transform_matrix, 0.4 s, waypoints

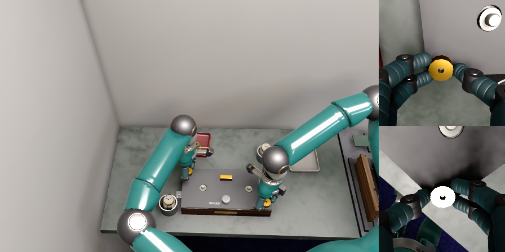R 375 -16 869, -1 0 -100, 39 -92 0, 22, tips 0 -21 145, 12 18 146, -12 20 147. L 585 145 870, 0 -1 -100, -82 57 -1, 22, tips 0 20 145, 12 -20 146, -12 -17 146. Base. Camera -27 391 1963, 56 -24 -79, -45 -89 -4
right matrix: 0.922 0.387 -0.007 0.375 0.387 -0.922 -0.001 -0.016 -0.007 -0.002 -1.000 0.869; gripper: 0.022; thumb: 0.000 -0.021 0.145; index: 0.012 0.018 0.146; middle: -0.012 0.020 0.147
left matrix: -0.567 -0.824 0.002 0.585 -0.824 0.567 -0.006 0.145 0.003 -0.005 -1.000 0.870; gripper: 0.022; thumb: 0.000 0.020 0.145; index: 0.012 -0.020 0.146; middle: -0.012 -0.017 0.146
base: 0.000 0.000 0.000

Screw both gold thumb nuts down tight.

right matrix: 0.319 0.948 -0.007 0.374 0.948 -0.319 0.000 -0.018 -0.002 -0.007 -1.000 0.869; gripper: 0.033; thumb: 0.000 -0.025 0.145; index: 0.012 0.024 0.146; middle: -0.012 0.024 0.147
left matrix: 0.249 -0.969 -0.003 0.584 -0.969 -0.249 -0.002 0.144 0.001 0.003 -1.000 0.870; gripper: 0.034; thumb: 0.000 0.025 0.145; index: 0.012 -0.025 0.146; middle: -0.012 -0.025 0.146
